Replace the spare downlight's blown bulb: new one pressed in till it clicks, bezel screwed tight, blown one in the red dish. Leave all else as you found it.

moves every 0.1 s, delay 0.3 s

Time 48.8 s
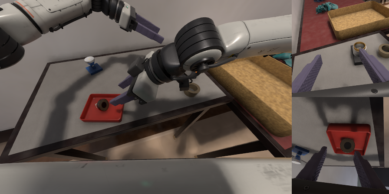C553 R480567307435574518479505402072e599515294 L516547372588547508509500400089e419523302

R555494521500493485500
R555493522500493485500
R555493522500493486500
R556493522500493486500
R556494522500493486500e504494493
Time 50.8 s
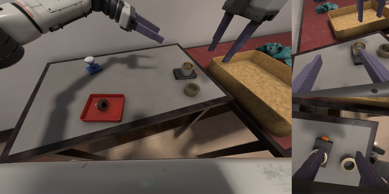C553 R571555342500600500526500403072e611509283 L516547372588547508509500400089e419523302

R500500500 B500500529
R499500500 L498500500 B500500538
B500500546
B500500554
R499500500 B500500561
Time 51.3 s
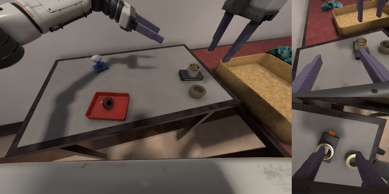C553 R571555343500600500526500403072e611509283 L516547372588547508509500400089e419523302

L499500500 B500500567
R499500501 B500500572
B500500576
R500500500501499500500 B500500578
B500500579
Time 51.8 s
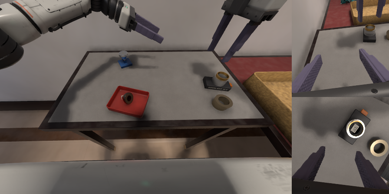C553 R571555343500600499525499403072e610509283 L516547372588547508509500400089e419523302

B500500580
B500500579
B500500576
B500500572
R500500500500500500500 B500500568
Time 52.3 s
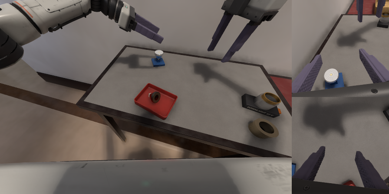C553 R571555343500600500526500404072e611509283 L516547372588547508509500400089e419523302

B500500562
B500500555
R501500499 L501500500 B500500548
B500500540
L501500500 B500500530
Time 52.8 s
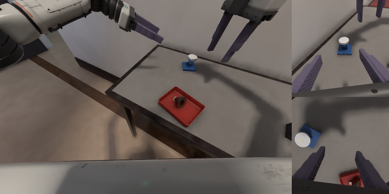C553 R571555343500600500526500404072e611509283 L516547372588547508509500400089e419523302

R501500500 B500500520
B500500511
R501500500500501500500 L502500500
hold
hold
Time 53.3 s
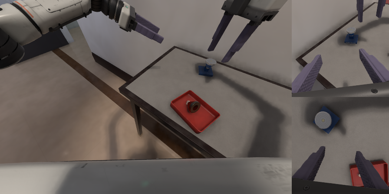C553 R571555343500600500526500404072e611509283 L516547372588547508509500400089e419523302

hold
hold
R503505505500496500500 L500500500
R506510510500491500500
R509515515500487500500
R511517519500484500500
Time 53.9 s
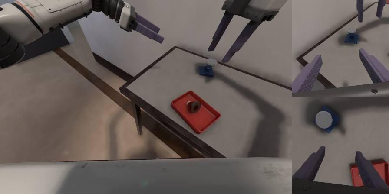C553 R571555343500600500526500404072e611509283 L516547372588547508509500400089e419523302

R513516522500483500500
R514515523500483500500
R514513523501483500500
R513511522501484500500
R511508517501487500500
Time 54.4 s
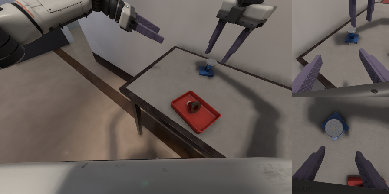C553 R577563353500600499551499414072e608514288 L516547372588547508509500400089e419523302

R508505512501491500500
R504502506500495499500
hold
hold
hold
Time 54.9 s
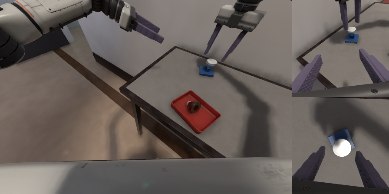C553 R583567362499600500570500429072e604516291 L516547372588547508509500400089e419523302

hold
R500500501
R501505500
R503515498
R504520498
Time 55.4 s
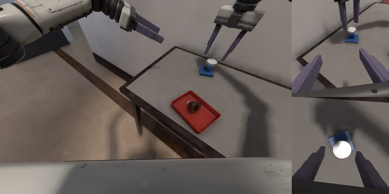C553 R583567362500600500571500429072e603515292 L516547372588547508509500400089e419523302

R502519499
R500513500
R500506500
hold
hold
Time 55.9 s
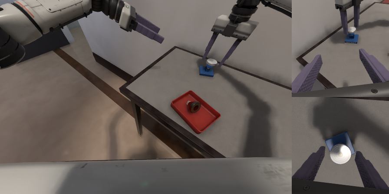C553 R584576361501600500571499429072e606519291 L516547372588547508509500400089e419523302

R500500500500500501462
hold
hold
hold
hold
hold
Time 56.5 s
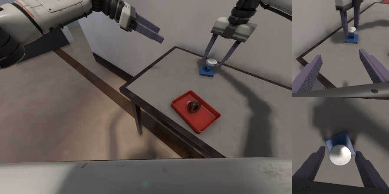C553 R584576361500600500571500429072e606519291 L516547372588547508509500400089e419523302

hold
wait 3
R500491500
R500480500
R499469500
R499463498
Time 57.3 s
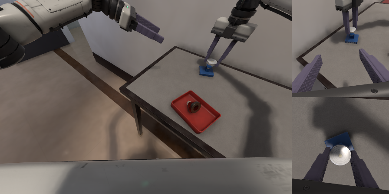C553 R584576361500600500571500429048e606519291 L516547372588547508509500400089e419523302

R494463488
R487468477
R481480467e515489484
R479493462500500500500
R482500467
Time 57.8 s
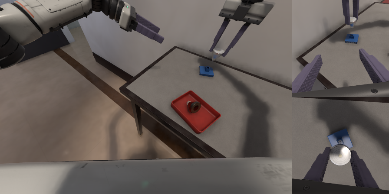C553 R582558358500600500571500429048e606512289 L516548372588547507509500400089e419523302

R486500477
R492500488
hold
hold
hold
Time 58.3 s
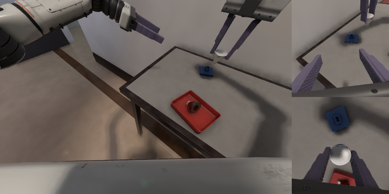C553 R573555342500600501571500429048e612510282 L516547372588547507509500400089e419523302

B500500499
B500500495
B500500487
B500500476
R501500499 L502500500 B500500466
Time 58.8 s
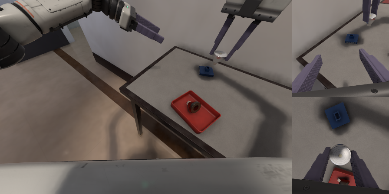C553 R573555342500600500571500429048e613510282 L516547372588547508509500400089e420523302

R502500499 B500500458
B500500450
B500500443
L501500500 B500500436
B500500430
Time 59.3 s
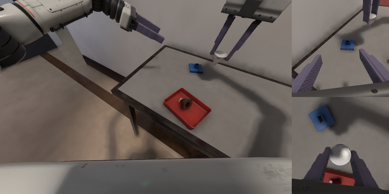C553 R573555342500600500571500429048e614511279 L517547372588547507508500400089e422523304

R501500499 B500500426
B500500423
B500500421
B500500420
B500500421
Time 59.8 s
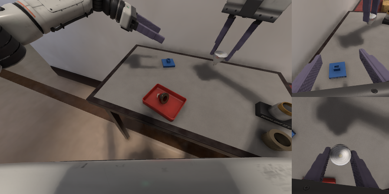C553 R573555342500600500571500429048e615511278 L517548372588547507508500400089e423523305

B500500422
B500500425
B500500429
B500500435
B500500441
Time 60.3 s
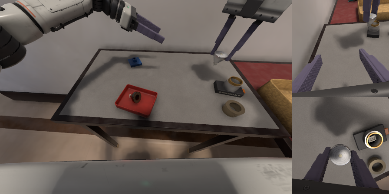C553 R573555342500600500571501429048e615511278 L517548372588547507508500400089e422523304

B500500448
R499500501 B500500455
L499500500 B500500464
B500500474
R499500500 L498500500 B500500484
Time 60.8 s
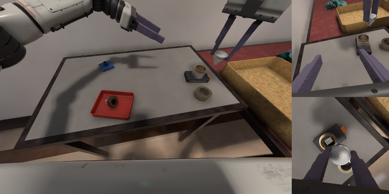C553 R573555342500600500571501429048e614511280 L517548372588547507509500400089e421523304

L498500500 B500500493
hold
R499500500
hold
hold
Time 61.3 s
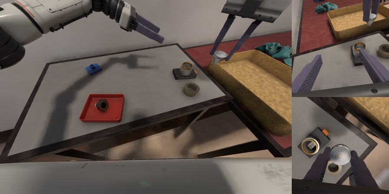C553 R573555342500600500571500429048e613511282 L516548372588547508509500400089e419523302

R497500502500504500500 L500500500
R494501504500509500500
R491501505500514500500
R489501507500516500500
R488501507500517500500
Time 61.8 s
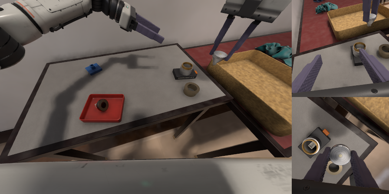C553 R572555342500600500568500426048e611510283 L516548372588547508509500400089e419523302

R488502507500518500500
R488502507500518500500
R488501508500518500500
R488501508501518500500
R488501508501518500500
